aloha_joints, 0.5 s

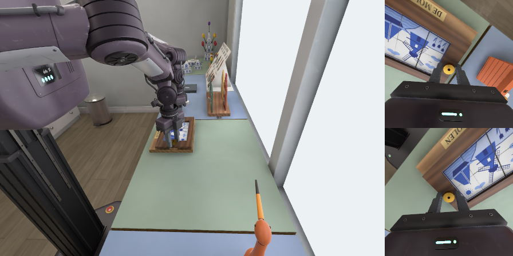R joints 95 -20 -119 77 -60 11 -136, 369 151 45, 0 0 -100, 58 82 0, 34. L joints 72 79 -94 113 -71 -12 147, 369 361 45, 0 0 -100, -41 91 0, 34. Torso joints 710. Base. Camera 494 -423 482, -6 84 -54, 100 5 -4
[1.257, 1.370, -1.648, 1.967, -1.231, -0.208, 2.560, 0.31, 1.652, -0.354, -2.085, 1.347, -1.056, 0.186, -2.366, 0.31, 0.710, 0.000, 0.000, 0.000]

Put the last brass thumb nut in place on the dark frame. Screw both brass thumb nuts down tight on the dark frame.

[1.240, 1.372, -1.627, 1.966, -1.236, -0.206, 2.794, 0.16, 1.627, -0.342, -2.056, 1.341, -1.092, 0.158, -2.650, 0.16, 0.710, 0.000, 0.000, 0.000]
